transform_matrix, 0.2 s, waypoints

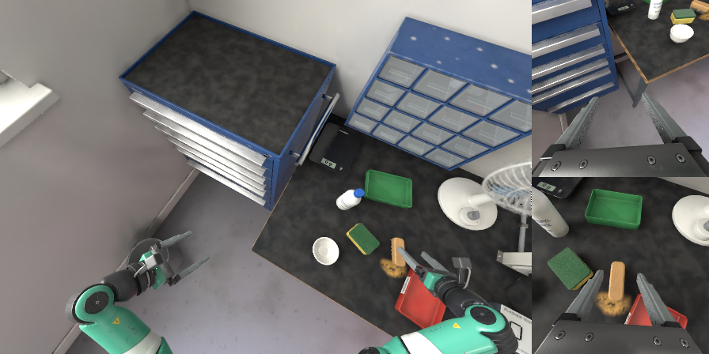R 254 -469 842, 56 -11 -82, -20 -98 0, 62. L 273 206 898, 43 -51 -74, -76 -65 0, 80. Base. Head 0 69. Camera 256 0 1511, 36 0 -93, 0 -100 0
right matrix: 0.803 -0.201 0.561 0.254 -0.166 -0.980 -0.113 -0.469 0.573 -0.002 -0.820 0.842; gripper: 0.062
left matrix: 0.481 -0.763 0.431 0.273 -0.564 -0.646 -0.514 0.206 0.671 0.004 -0.741 0.898; gripper: 0.080
base: 0.000 0.000 0.000
head: -0.001 1.200

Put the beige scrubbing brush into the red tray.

right matrix: 0.803 -0.200 0.561 0.263 -0.165 -0.980 -0.113 -0.466 0.572 -0.002 -0.820 0.791
